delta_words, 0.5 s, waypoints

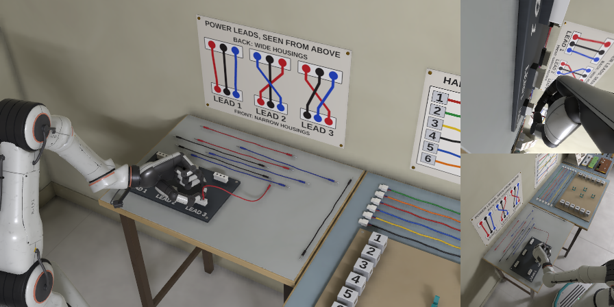R -143 1198 1251, 83 36 -43, 48 -5 88, 0, tips 23 56 154, 26 76 158, 9 64 88, -14 62 79, -32 60 72. Base. Camera 2030, -4 64 77, 100 6 0

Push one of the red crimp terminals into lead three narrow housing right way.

R down 8 near 1 tipaway 0t505522487i505478485m500500501r499500500l501500500 B500500500
